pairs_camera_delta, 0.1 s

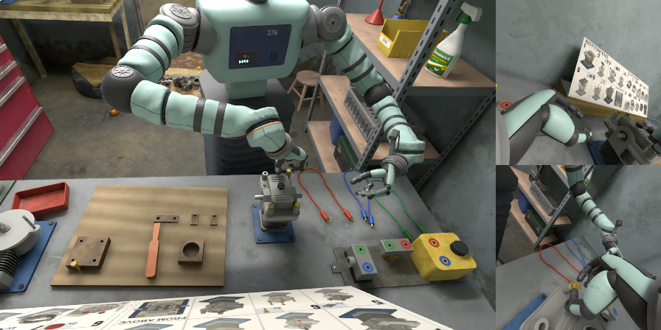R 108 21 711, -7 69 72, 96 -15 23, 8, tips 15 24 90, 15 54 91, 5 36 62. L 281 57 693, -98 20 9, -9 -72 69, 12, tips 13 -22 104, 13 -56 105, 5 -37 62. Base. Camera 678, 6 -69 -72

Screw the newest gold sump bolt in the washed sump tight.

R: position x=+1 y=-1 z=+1 rotation rx=+0.4 ry=-6.1 rz=-7.0 grip=-7 thumb thumb_x=+0 thumb_y=+5 thumb_z=+0 index index_x=+0 index_y=-5 index_z=+0 middle middle_x=+0 middle_y=+0 middle_z=+0 | L: position x=+0 y=+0 z=+0 grip=+1 thumb thumb_x=+0 thumb_y=+0 thumb_z=+0 index index_x=+0 index_y=+0 index_z=+0 middle middle_x=+0 middle_y=+0 middle_z=+0 | base forward=+0 left=+0 turn_left=+0.0
